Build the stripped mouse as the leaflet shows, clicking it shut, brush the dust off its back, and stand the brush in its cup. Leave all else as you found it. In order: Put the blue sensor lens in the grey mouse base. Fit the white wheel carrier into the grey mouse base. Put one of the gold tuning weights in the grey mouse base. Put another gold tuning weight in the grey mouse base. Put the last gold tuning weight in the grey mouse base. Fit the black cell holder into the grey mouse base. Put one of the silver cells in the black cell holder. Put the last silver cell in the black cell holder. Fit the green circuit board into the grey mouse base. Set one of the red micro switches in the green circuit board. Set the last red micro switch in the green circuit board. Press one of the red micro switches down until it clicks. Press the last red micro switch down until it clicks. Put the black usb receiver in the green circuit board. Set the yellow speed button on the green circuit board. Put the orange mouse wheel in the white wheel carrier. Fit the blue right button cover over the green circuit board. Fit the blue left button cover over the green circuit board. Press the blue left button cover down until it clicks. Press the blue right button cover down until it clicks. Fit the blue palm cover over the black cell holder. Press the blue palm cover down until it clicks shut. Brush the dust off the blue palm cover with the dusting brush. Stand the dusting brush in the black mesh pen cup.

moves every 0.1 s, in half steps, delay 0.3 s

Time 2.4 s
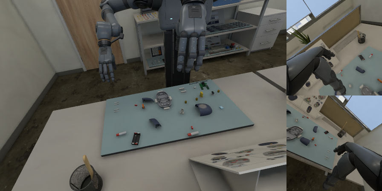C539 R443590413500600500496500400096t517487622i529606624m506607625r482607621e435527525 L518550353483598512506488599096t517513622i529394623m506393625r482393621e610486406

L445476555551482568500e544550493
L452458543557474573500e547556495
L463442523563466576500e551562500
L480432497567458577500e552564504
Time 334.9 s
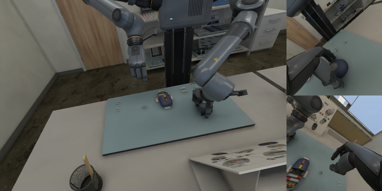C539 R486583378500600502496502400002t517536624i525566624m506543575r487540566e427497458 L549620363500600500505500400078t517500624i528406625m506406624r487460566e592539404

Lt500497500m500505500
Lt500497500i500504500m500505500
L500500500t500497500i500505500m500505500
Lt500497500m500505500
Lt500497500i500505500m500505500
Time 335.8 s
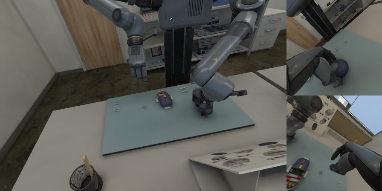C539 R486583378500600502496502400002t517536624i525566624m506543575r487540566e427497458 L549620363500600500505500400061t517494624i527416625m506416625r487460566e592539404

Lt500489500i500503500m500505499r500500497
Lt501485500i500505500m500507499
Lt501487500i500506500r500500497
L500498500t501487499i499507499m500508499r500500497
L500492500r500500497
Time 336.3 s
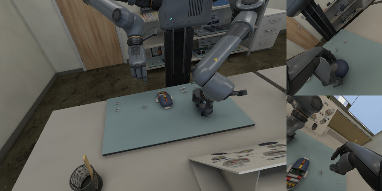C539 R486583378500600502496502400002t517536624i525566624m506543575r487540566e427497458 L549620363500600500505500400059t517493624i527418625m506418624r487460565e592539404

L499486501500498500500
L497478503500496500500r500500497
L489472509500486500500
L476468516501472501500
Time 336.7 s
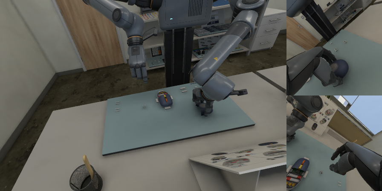C539 R486583378500600502496502400002t517536624i525566624m506543575r487540566e427497458 L549619363500600500505500400057t517493624i527419625m506419624r487460561e592538403

L466468523501460501500t501487500m500506499r500499498
L459472530500452500500e554482494
L455476531500448500500e549482495
L455480531501446501500r500499499e547486498
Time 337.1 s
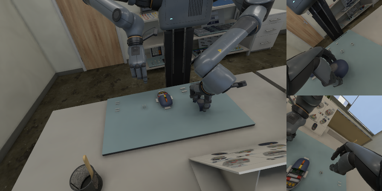C539 R486583378500600502496502400002t517536624i525566624m506543575r487540566e427497458 L545613365500600500519500402057t517493624i527420624m506419624r487460559e598536402

L455484531501446501500e548488503
L454488533499446501500e544488501
L454488533499446501500e538484501
L455490531501448501500e531484503
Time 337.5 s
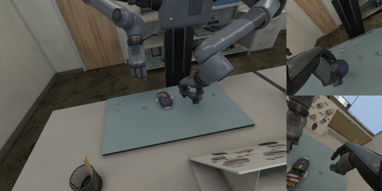C539 R486583378500600502496502400002t517536624i525566624m506543575r487540566e427497458 L536609371500600500555500416057t517493624i527420624m506419624r487458557e609532401

L456492530501450501500e520478500
L461494529499452501500
L463496526499454501500
L466498523500458500500
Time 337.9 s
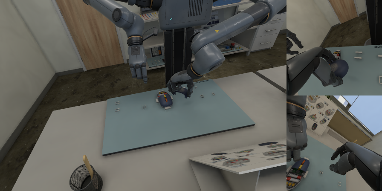C539 R486583378500600502496502400002t517536624i525566624m506543575r487540566e427497458 L526606378500600500583500444057t517493624i527420624m506419624r487458557e616529401

L468500521500462500500
L470502521500466500500
L472502520499466501500
L472504520499466501500e479470496
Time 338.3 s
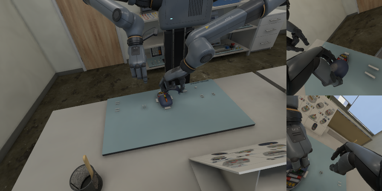C539 R486583378500600502496502400002t517536624i525566624m506543575r487540566e427497458 L518605383500600499596500474057t517493624i527420624m506419624r487458557e618523401

L473506521500468500500
L473510521500468500500
L476516516501472501500
L483522509500482503500
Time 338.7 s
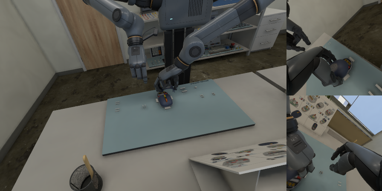C539 R486583378500600502496502400002t517536624i525566624m506543575r487540566e427497458 L511606387500600498600500498057t517493624i527420624m506419624r487458557e614516400

L492520503499490501500
L497514500
L500508500
hold
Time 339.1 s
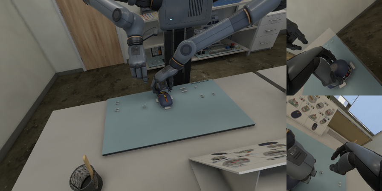C539 R486583378500600502496502400002t517536624i525566624m506543575r487540566e427497458 L507610390500600499599501514057t517493624i527420624m506419624r487458557e614526400

L501502501
hold
L500500500
hold
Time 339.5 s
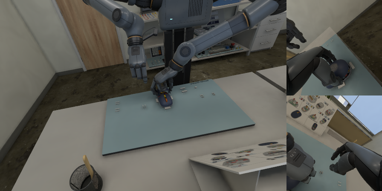C539 R486583378500600502496502400002t517536624i525566624m506543575r487540566e427497458 L507612390499600498599501516057t517493624i527419624m506419625r487458557e614529401

hold
L500500500501504499500
L499502499503506497500
L499508499501504499500
L500514500
L501518501
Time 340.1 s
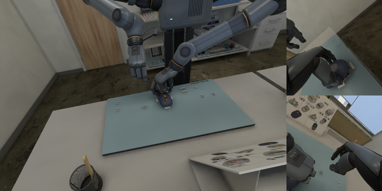C539 R486583378500600502496502400002t517536624i525566624m506543575r487540566e427497458 L507612390500600499599500514058t517493624i527419624m506419625r487458557e613528401

L500516500
L500510500
L500506500
hold
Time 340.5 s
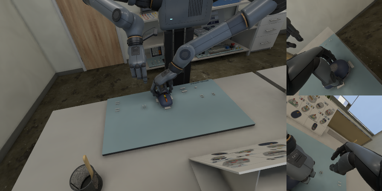C539 R486583378500600502496502400002t517536624i525566624m506543575r487540566e427497458 L507615390500600499599500513058t517493624i527419624m506419625r487458557e612529401

L500502500
L500504500
hold
L500502500
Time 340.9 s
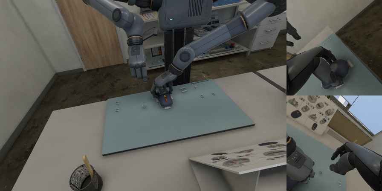C539 R486583378500600502496502400002t517536624i525566624m506543575r487540566e427497458 L507616390500600499599500513058t517493624i527419624m506419625r487458557e612530401

hold
hold
hold
L500500500
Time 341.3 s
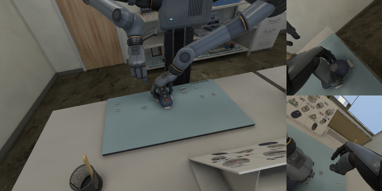C539 R486583378500600502496502400002t517536624i525566624m506543575r487540566e427497458 L507617390500600499599500513058t517493624i527419624m506419625r487458557e611530401

hold
hold
Lt501488500i500505500m500506499r500499500
Lt500495500i500502500m500502500
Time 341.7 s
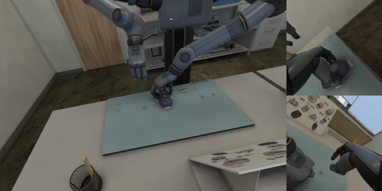C539 R486583378500600502496502400002t517536624i525566624m506543575r487540566e427497458 L507617390500600499599500513058t517493624i527419624m506419625r487458557e611531401

Lt500501500i500499500m500499500r500501500
Lt500501500i500499500m500499500r500501500
Lt500502500i500498500m500498500
Lt500502500i500498500m500498500
Lt500504500i500496500m500496500
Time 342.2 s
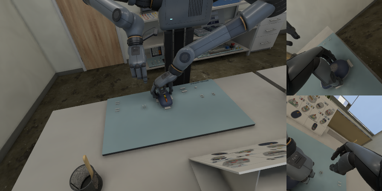C539 R486583378500600502496502400002t517536624i525566624m506543575r487540566e427497458 L507617390500600499599500513060t517495624i527418625m506418625r487458557e611531401

Lt500503500i501494500m500494500r500500502
Lt500501500r500501505
Lt500498500i500496500r500501505
L501498501r500501506
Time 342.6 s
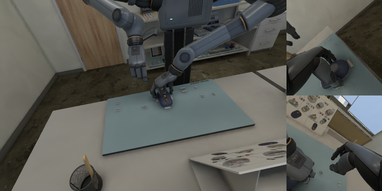C539 R486583378500600502496502400002t517536624i525566624m506543575r487540566e427497458 L507617390500600499599500513066t517498624i527415625m506414625r487458557e611531401

L506482503m500499500r500501505e499476496
L513462504500500497500r500500504e506458494
L528452508500500492500r500500503e518444496
L545454514501500487500e527442498
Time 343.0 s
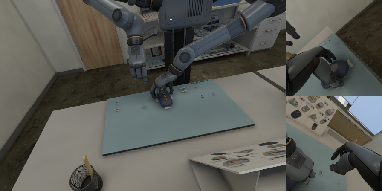C539 R486583378500600502496502400002t517536624i525566624m506543575r487540566e427497458 L507617390500600499599500513070t517497624i527410625m506411625r487459563e611531401

L545472514501500487500e524458501
L533496510501500490500
L517508506501500493500
L506510503
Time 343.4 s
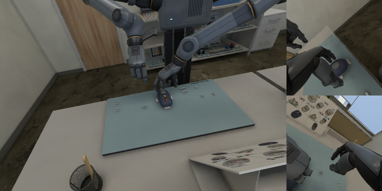C539 R486583378500600502496502400002t517536624i525566624m506543575r487540566e427497458 L514607392506600499599494513070t517497624i528410625m506410625r487460567e615520400

hold
L500502500
hold
hold
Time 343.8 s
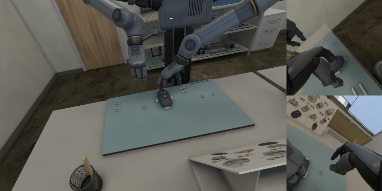C539 R486583378500600502496502400002t517536624i525566624m506543575r487540566e427497458 L517608393511599500599490513070t517497624i528410625m506410625r487460567e617518400

hold
L500506500
L500510500
L500512500
L500516500
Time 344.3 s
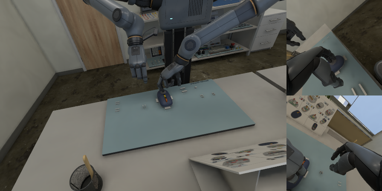C539 R486583378500600502496502400002t517536624i525566624m506543575r487540566e427497458 L517608393511599500599489513070t517497624i528410625m506410625r487460567e617518400

L503522500
L504528501
L504532501m500496502
L506532500
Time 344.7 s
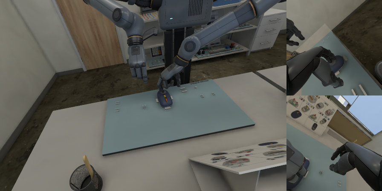C539 R486583379500600501496501400002t517536624i525566624m506543575r487540566e427497458 L517610393510600499599490512069t517497624i528410625m506412624r487460567e616520400

L508532500m500493504
Lm500492504
Lm500490505
L508530500m500489505
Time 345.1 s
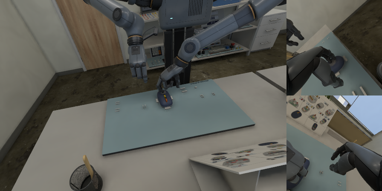C539 R486582379500600501496501400002t517536624i525566624m506543575r487540566e427497458 L516611393507600498599493512067t517496624i527410625m506415622r487460567e617522401

L510518501m500488505
L510506501m500487505
L507496501m500487504
L503490500
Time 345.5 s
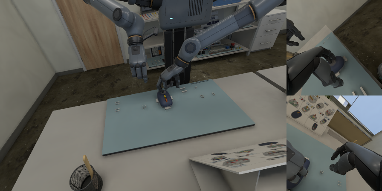C539 R486583379500600501496501400002t517536624i525566624m506543575r487540566e427497458 L516611393506600498599494512067t517496624i527410625m506415622r487460567e617523401

L500484500m500490501
L497482500m500498499
L500488500m500507498
Lm500508498
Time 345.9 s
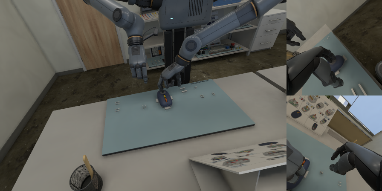C539 R486583378500600502496502400002t517536624i525566624m506543575r487540566e427497458 L517609393509600500599491513072t517496624i527410625m506405627r487460567e618520401

Lm500506498
L500500500
L501496501
L513478499499498501500
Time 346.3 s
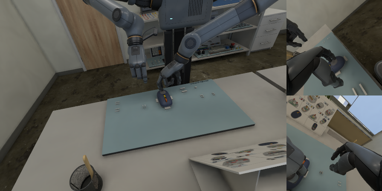C539 R486583378500600502496502400002t517536624i525566624m506543575r487540566e427497458 L517606393511599500599490513071t517496624i528410625m506407626r487460567e617517400

L528460494499494501500e535466507
L558454487499488504500
L583460484500482506500
L599470482500480506500
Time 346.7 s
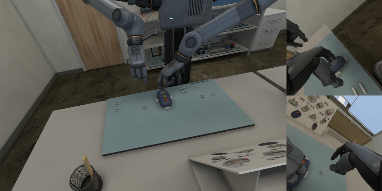C539 R485583378500600502496502400002t517536624i525566624m506543575r487540566e427497458 L518605393510599500599490513070t517496624i528410625m506410625r487460567e619516401

L603476481500480506500
L603484481499480504500
L605488480499482504500e584478566
L605492480499484504500e574476570
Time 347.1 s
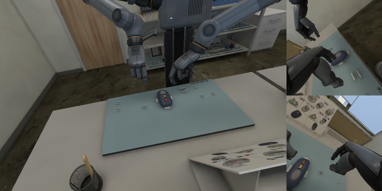C539 R486583378500600502496502400002t517536624i525566624m506543575r487540566e427496458 L534596390506600500597494525070t517496624i528410625m506410624r487460567e636510407

L606494478499484504500e566478573
L606500481500486503500e554478570
L599506482499488501500e541480563
L578510484500492500500e531484548
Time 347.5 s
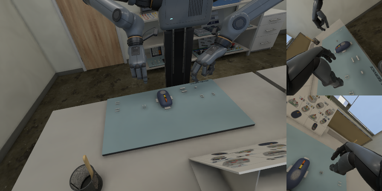C539 R486583378500600502496502400002t517536624i525566624m506543575r487540566e427497458 L559593386502600499592499539070t517496624i528410625m506410624r487460567e659505426

L554508488500496500500e516490530
L531506494
L516504496
L507502499
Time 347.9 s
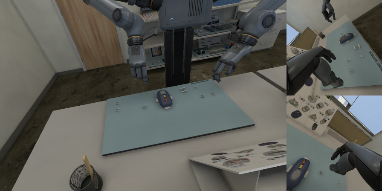C539 R486583378500600502496502400002t517536624i525566624m506543575r487540566e427497458 L577594383500600498589501546070t517496624i528410625m506410624r487460567e665502435

hold
hold
L500500500
hold
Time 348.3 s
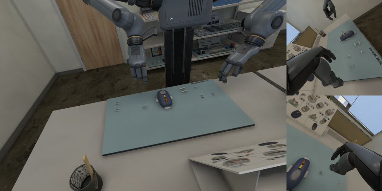C539 R486583378500600502496502400002t517536624i525566624m506543575r487540566e427497458 L582594382500600498589501546070t517496624i528410625m506410624r487460567e666501438

hold
B504500499
B517500496
B533500491
B543499487
B544499487
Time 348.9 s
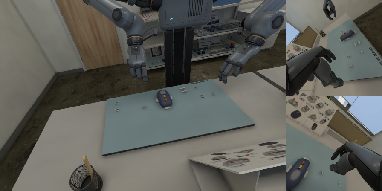C539 R485582378500600501496501400002t517536624i525566624m506543575r487540566e427497458 L581594381500600498589501546070t517496624i528410625m506410624r487460567e666501437

B535500491
B519500497
hold
hold
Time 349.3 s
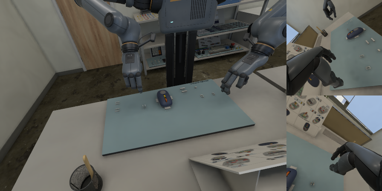C539 R480583361500600502492502400002t517536624i525566624m506543575r487540566e425497446 L576595361500600499590500543070t517496624i528410625m506410624r487460567e663501417

hold
hold
hold
hold
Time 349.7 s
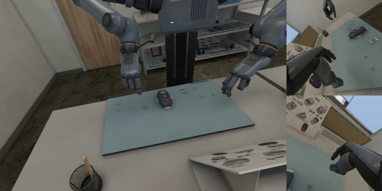C539 R480582361500600501492501400002t517536624i525566624m506543575r487540566e424497442 L576594360500600498591501542070t517496624i528410625m506410624r487460567e662501412

hold
hold
hold
hold
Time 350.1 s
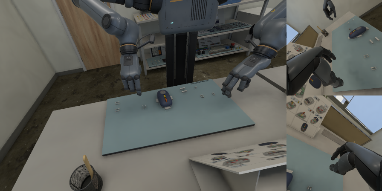C539 R480583359500600502492502400002t517536624i525566624m506543575r487540566e424497442 L576595359500600499591500542070t517496624i528410625m506410624r487460567e662501412

Rt500497501i500504501m500500502
Rt500485503i501515503m500502516
Rt500468502i503528502m500520538
Rt500458498i503530499m500544546
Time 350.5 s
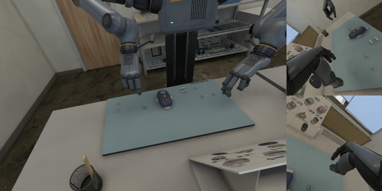C539 R480583360500600502492502400002t517536624i525566624m506543575r487540566e424497442 L576595359500600498591500542070t517496624i528410625m506410624r487460567e662501412

Rt500464496i502525496m500554533
Rm500543514
Rm500527501
hold
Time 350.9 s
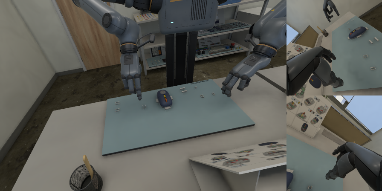C539 R480583360500600502492502400064t517502625i528596626m506570619r487540566e424497442 L576594359500600498591500542070t517496624i528410625m506410624r487460567e662501412

hold
hold
R490488482500504500500t500509502i499493501m500496500
R477476461499508499500t500515502i499488501m500490500
